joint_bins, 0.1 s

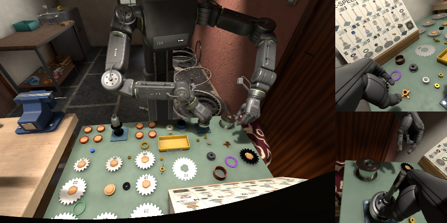R joints 44 27 -71 99 44 -50 40, 467 40 876, -19 28 -94, 84 54 0, 14, tips 13 20 104, 13 58 105, 6 36 57, -8 35 50, -18 34 46. L joints 79 44 -103 84 99 -29 10, 578 132 929, -17 -30 -94, -88 48 0, 11, tips 12 -22 105, 12 -56 106, 6 -36 63, -8 -34 55, -18 -33 50. Torso joints 791. Base. Camera 910 -321 1404, -70 27 -66, 36 93 0

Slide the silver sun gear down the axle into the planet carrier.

129 129 130 131 124 122 133 16 128 130 128 128 126 128 128 128 127 128 128 127 128 128 127 128 128 128 128 128 128 128 36 128 128 128 128 128 128 128 128 128 128 128 128 128 128 128 128 128 128 128
